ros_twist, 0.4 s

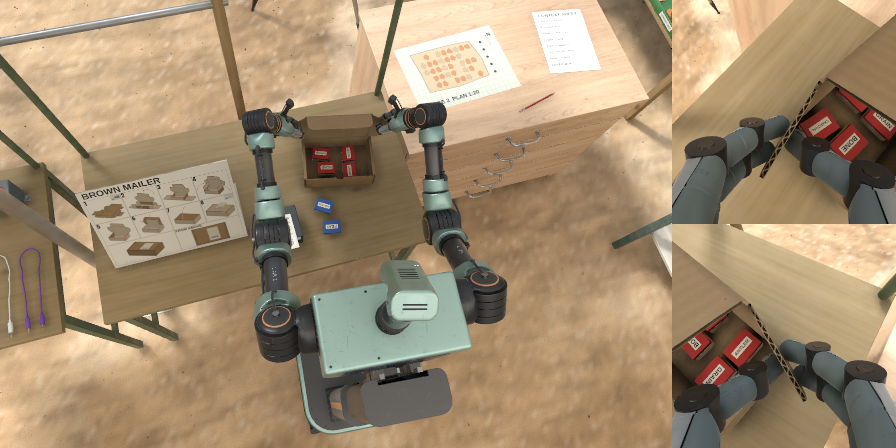R 704 -167 174, 42 39 -82, 61 -79 -6, 0, tips 0 -8 144, 12 5 145, -12 14 148. L 732 104 174, 33 -47 -82, -77 -64 5, 0, tips 0 8 144, 12 -4 146, -12 -14 147. Base. Camera -67 204 1601, 31 -11 -95, -18 -98 6

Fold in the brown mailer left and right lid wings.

right_twist: {linear: {x: -0.034, y: 0.051, z: -0.007}, angular: {x: 0.47, y: 0.03, z: -0.74}}
right_gripper: {position: 0.000}
right_thumb: {thumb_x: 0.000, thumb_y: 0.027, thumb_z: -0.018}
right_index: {index_x: 0.000, index_y: -0.028, index_z: -0.017}
right_middle: {middle_x: 0.000, middle_y: -0.021, middle_z: -0.013}
left_twist: {linear: {x: -0.044, y: -0.043, z: -0.007}, angular: {x: -0.46, y: 0.15, z: 0.76}}
left_gripper: {position: 0.000}
left_thumb: {thumb_x: 0.000, thumb_y: -0.027, thumb_z: -0.018}
left_index: {index_x: 0.000, index_y: 0.025, index_z: -0.015}
left_middle: {middle_x: 0.000, middle_y: 0.023, middle_z: -0.013}
cmd_vel: {linear: {x: 0.000, y: 0.000}, angular: {z: 0.000}}
